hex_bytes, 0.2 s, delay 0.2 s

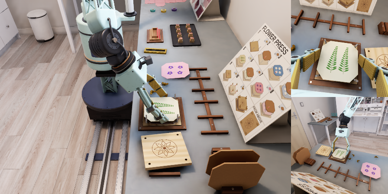R 43 627 668, 55 84 0, -1 0 -100, 139. Base. Camera 674, -3 65 76, 100 4 0

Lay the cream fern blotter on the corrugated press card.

7FA8018098098047FD22F800800800
